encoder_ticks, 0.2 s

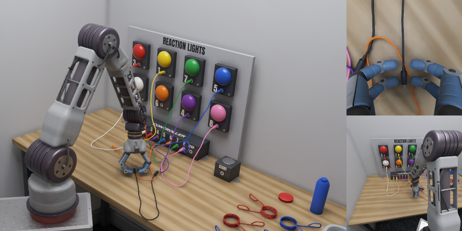R joints 50 25 129 -18 36 -123, 521 -316 5, -24 0 -97, 2 100 -1, 22, tips 19 -19 130, 18 19 130, -18 19 130, -18 -19 130. Torso joints 301. Base. Camera -925 -73 893, 89 -24 -39, -23 -97 8
2613,2329,3520,1840,2460,652,22,19,-19,130,18,19,130,-18,19,130,-18,-19,130,301,0,0,2048

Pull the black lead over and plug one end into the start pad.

2614,2331,3520,1840,2458,653,22,19,-19,130,18,19,130,-18,20,131,-18,-20,130,301,0,0,2048
